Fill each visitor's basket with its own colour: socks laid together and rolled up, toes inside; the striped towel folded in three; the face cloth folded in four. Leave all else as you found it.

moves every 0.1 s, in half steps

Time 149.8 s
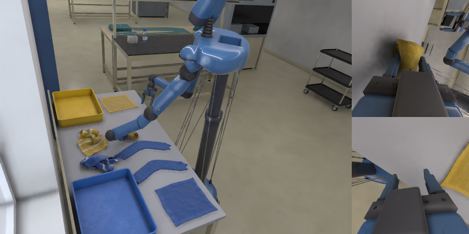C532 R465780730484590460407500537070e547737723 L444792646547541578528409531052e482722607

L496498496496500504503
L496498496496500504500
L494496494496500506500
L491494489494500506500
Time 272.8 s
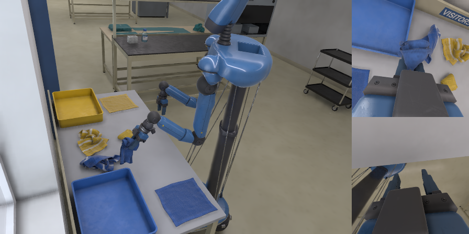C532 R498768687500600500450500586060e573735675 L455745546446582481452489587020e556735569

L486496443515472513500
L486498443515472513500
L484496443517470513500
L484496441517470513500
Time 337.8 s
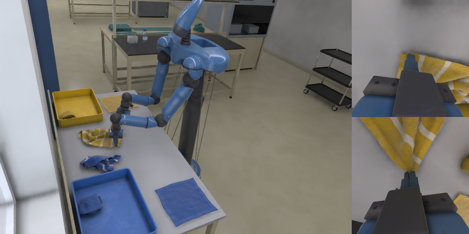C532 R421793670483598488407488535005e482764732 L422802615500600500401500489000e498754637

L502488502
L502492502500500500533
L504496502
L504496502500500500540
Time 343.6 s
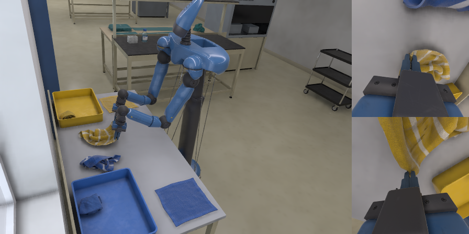C532 R411783669477597494404476484005e475761725 L422784614479598495405478480007e505757638

R470466496503478514500 L494454498497490518500
R466460494497484520500 L492450499494488522500
R463452491492486524500 L490448499492488525500
R460444493492486525495 L488448497490488527500
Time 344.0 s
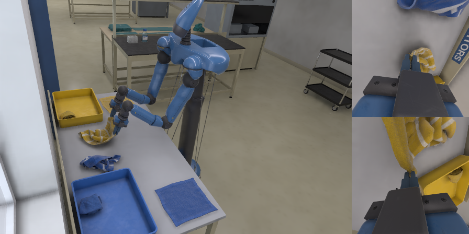C532 R404775668465593489411463474004e473760724 L421774613465593489411464474007e508759639

R458436493490488527500 L486446497490488527500
R459432491490488527500 L484442499490488525500
R457428489490488527500 L482440497490486525500
R459424489490488525500 L482438495492486527500
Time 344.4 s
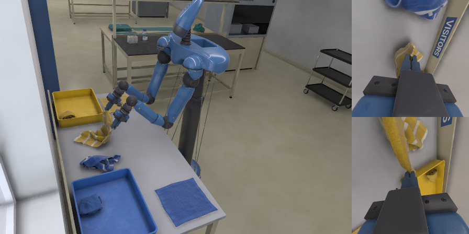C532 R394758666447582477425442469003e471759723 L417760612447582477424443469006e510759641

R465422489492488525500 L484434495492488527500
R469422488490492525500 L482428495490492525500
R471420488488496525500 L480424493488496523500
R473418488490498523500 L479418488488498523500
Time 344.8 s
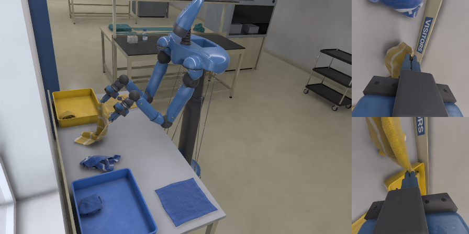C532 R387741663435569468438427470003e467757720 L413744611435569468438427470006e508759642

R475414488490500523500 L477414486490500523500
R477410488488500523500 L475410486490500523500
R477408488488500523500 L475408486488500523500
R479406490488500523500 L477406488488500523500
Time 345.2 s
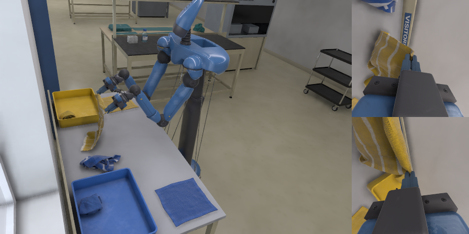C532 R382723661425556464450417475003e462754715 L408727608425556464450417476006e501756640

R482406493488500523500 L479404488488500523500
R486408493490500521500 L485406491490500521500
R486408493491500519500 L486408493491500519500
R488408493491500519500 L488408493491498519500
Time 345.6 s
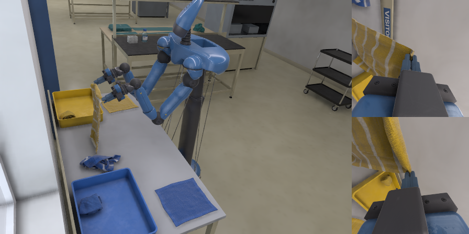C532 R378701659417539460465408483003e456748710 L404703606417539460465408483006e493750638

R490408495491500519500 L490408495491500519500
R492408495491500519500 L490408495491500519500
R492412495493500518500 L492412495491500517500
R494428498493500514500 L496428498493500514500
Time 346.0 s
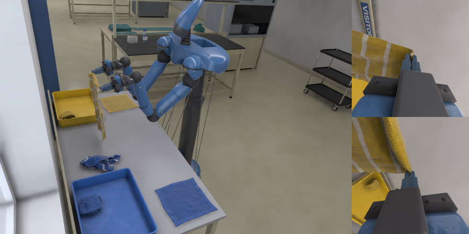C532 R376681658413525458478403489003e450741704 L402684605413525458477403489006e484744637

R498448500495500512500 L498448500495500512500
R500472500 L500472500
R500490500498500502500
hold
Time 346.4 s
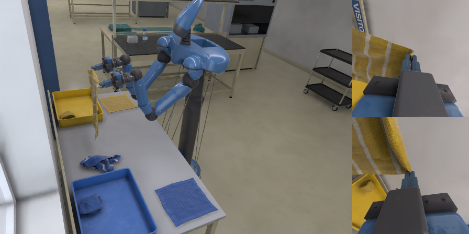C532 R376676657412521457481402491003e448739702 L401679605412521457481402490006e481741636

L500500500
hold
hold
hold
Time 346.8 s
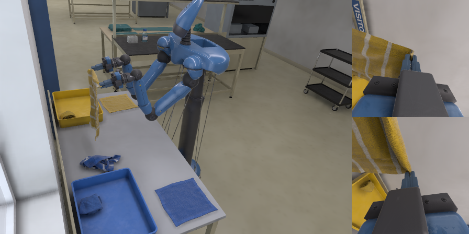C532 R376676657412521457481402491003e448739702 L401679605412521457481402490006e481741636

L502498500498500502500
hold
hold
hold
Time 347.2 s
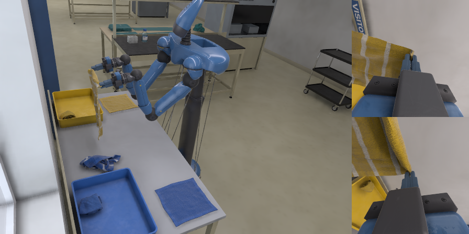C532 R376676657412521457481402491003e448739702 L401679605412521457481402491006e482741636

hold
hold
hold
hold
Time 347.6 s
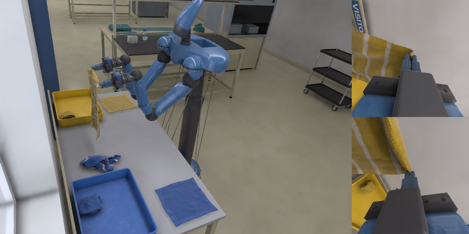C532 R376676657412521457481402491003e448739702 L401679605412521457481402491006e482741636

hold
hold
hold
hold
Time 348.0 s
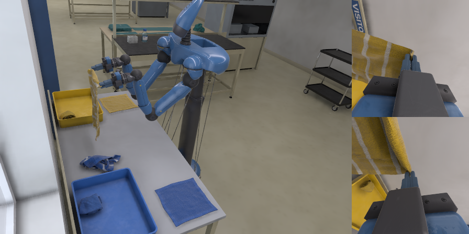C532 R376676657412521457481402491003e448739702 L401679605412521457481402491006e481741636

hold
hold
hold
hold
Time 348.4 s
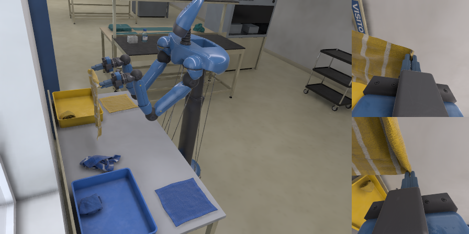C532 R376676657412521457481402491003e448739702 L401679605412521457481402491006e481741636

hold
hold
hold
hold
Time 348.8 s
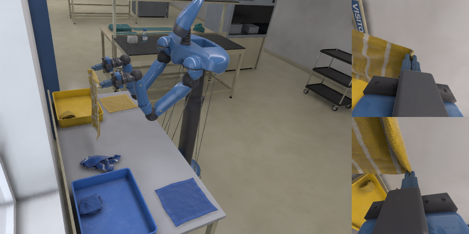C532 R376676657412521457481402491003e448739702 L401679605412521457481402491006e481741636

hold
hold
hold
hold
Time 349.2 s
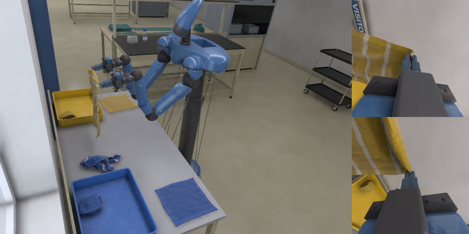C532 R376676657412521457481402491003e448739702 L401679605412521457481402491006e481741636

hold
hold
hold
hold
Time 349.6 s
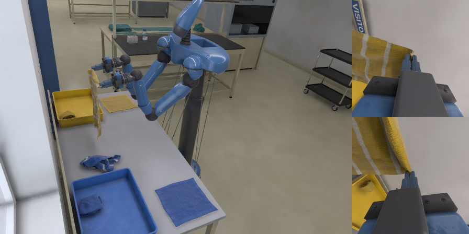C532 R376676657412521457481402491003e448739702 L401679605412521457481402491006e481741636

hold
hold
hold
hold
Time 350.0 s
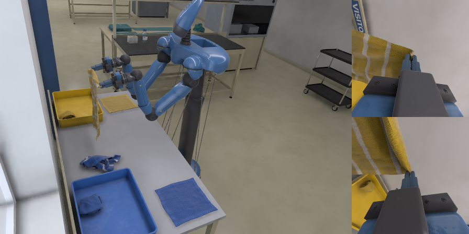C532 R376676657412521457481402491003e448739702 L401679605412521457481402491006e481741636

hold
hold
hold
hold
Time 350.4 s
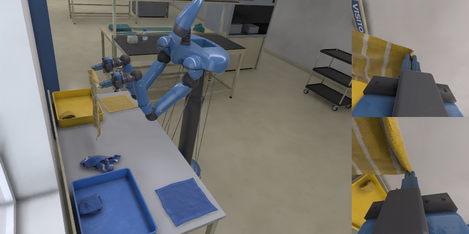C532 R376676657412521457481402491003e448739702 L401679605412521457481402491006e481741636

R502500500 L500500500
Re506500504 Le506498502
Re509498509 Le510496503
Re511496511 L502500502e516494505
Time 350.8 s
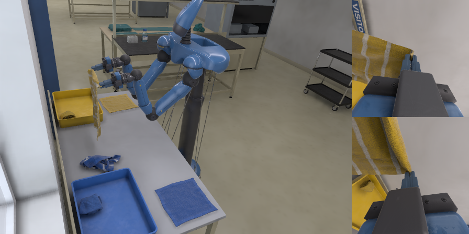C532 R376676657412521457481402491003e449738703 L401679605412521457481402491006e482741636

Re515494515 Le520494505
Re517492517 Le524490506
Re521490520 Le528488506
R500502500e522488522 Le530486506
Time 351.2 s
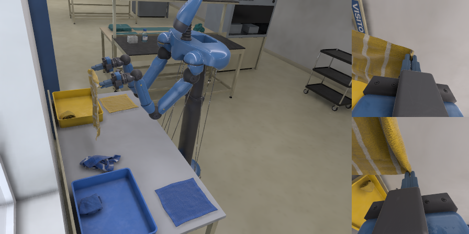C532 R376676657412521457481402491003e452736706 L401679605412521457481402491006e487739637

Re524486524 Le532484506
Re524484524 Le534482506
Re524484524 Le534480506
Re524482524 Le532480506
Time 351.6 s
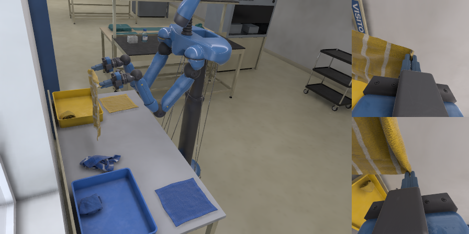C532 R376677657412521457481402491003e457733711 L401679605412521457481402491006e494735639

Re524482524 Le532478506
Re522480522 Le532478506
Re520480522 Le528478506
R502498502e519482517 Le524480506
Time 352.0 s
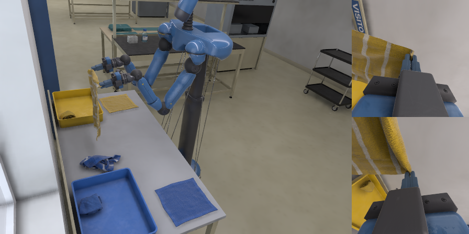C532 R376677657412521457481402491003e462728715 L401679605412521457481402491006e501730640

Re515484515 Le520482503
Re513486513 L500498500e516484503
R500498500e509488509 Le512486503
Re506492506
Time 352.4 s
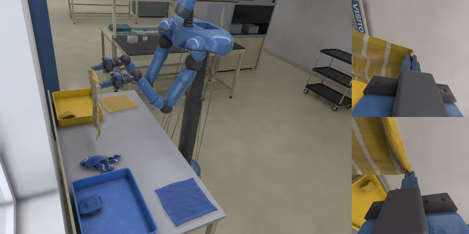C532 R376676658412521457481402491003e465725718 L401679605412521457481402491006e505727641

hold
hold
hold
hold
R504516502502500496500 L504516502502500496500
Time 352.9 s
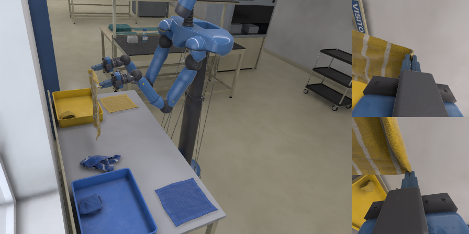C532 R376676657412521457481402491003e465725718 L401679605412521457481402491006e505727641

R508538503505500490500 L510538505505500490500
R516560505507500484500 L515560509509498485500
R521574510509500481500 L521572512511498481500
R525574512510500479500 L525576514510500479500
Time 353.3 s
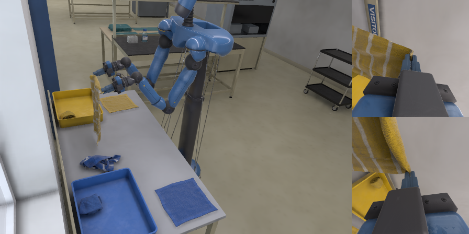C532 R379689659415532458471405486003e469727721 L404692606415533458471406485006e510728643

R529570514512500479500 L529570516510500479500
R533562516509500481500 L535562519509500481500
R537556517507500482500 L539556521509500483500
R543552521507500484500 L543552521507500484500
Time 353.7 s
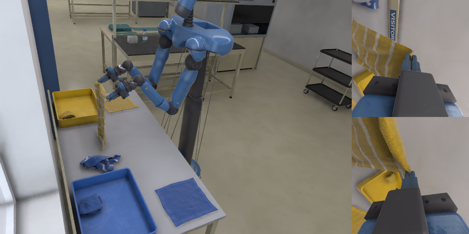C532 R386703662421547461458412479003e474730726 L411706610421547461458412479006e517731644

R548550524509500485500 L547550521507500484500
R550548524509500485500 L550548524509500485500
R548548524507500484500 L548548524509500485500
R546550523507500484500 L546548523507500484500
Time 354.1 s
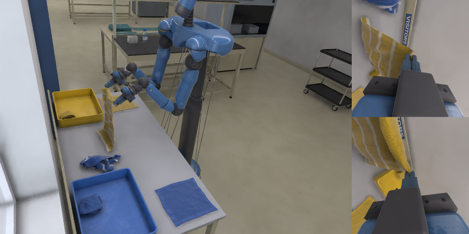C532 R396714667427558464448418474003e481732732 L422717615427558464448419474006e526733647

R544550523507500484500 L546550523507500482500
R544550523507500484500 L545550521507500484500
R545550521507500484500 L545550521507500484500
R547550521507500484500 L546552523507500484500
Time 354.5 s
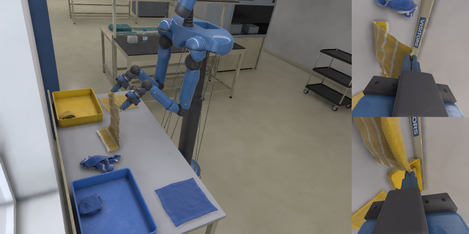C532 R406725672434568468439426470003e488734738 L432728620434568468439427470006e535734648

R547550521507500484500 L546550523507500486500
R544550523507500486500 L545548521507500486500
R544550523507500486500 L545550521507500484500
R547550521507500484500 L546550523507500484500
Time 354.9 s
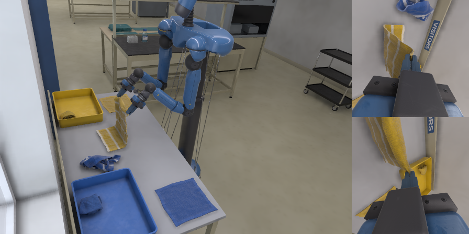C532 R415735677440575471433434467003e494735746 L441738625440575471433434467006e545735650

R546548523507500484500 L546548523507500484500
R546548523507500484500 L547548521507500484500
R548548524507500484500 L546548523509500485500
R548550524509500485500 L548548524509500483500
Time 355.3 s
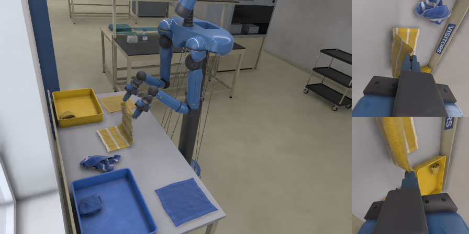C532 R427747682450583476425445463003e500734753 L452750631450583476425445463006e554734650

R548548524509500483500 L548546524507500482500
R550548524507500482500 L546546523507500484500
R550546526507500482500 L546546523509500485500
R548544526507500484500 L548542524509500483500
